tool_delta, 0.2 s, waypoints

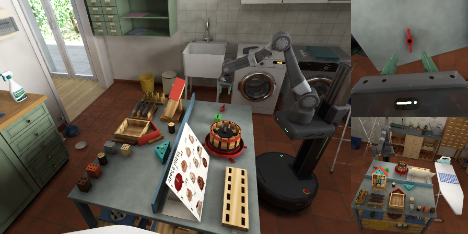R 358 803 1411, -1 100 -2, -88 0 47, 56. Base. Camera 979, -2 59 81, 100 4 0

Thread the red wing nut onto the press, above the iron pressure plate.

R498502586500499499500 B500500500
